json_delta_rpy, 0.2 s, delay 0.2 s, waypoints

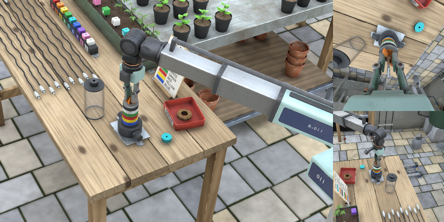R 518 -649 168, 0 0 -100, -36 93 0, 18. Base. Camera 1253 625 1421, -43 -61 -67, -85 52 7

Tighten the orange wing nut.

{"arm": {"position": {"x": 0.0, "y": -0.1, "z": -0.7}, "rotation": {"roll": 0.0, "pitch": 0.0, "yaw": -37.5}, "grip": 0.00}, "base": {"forward": 0.6, "left": 0.0, "turn_left": 0.0}}
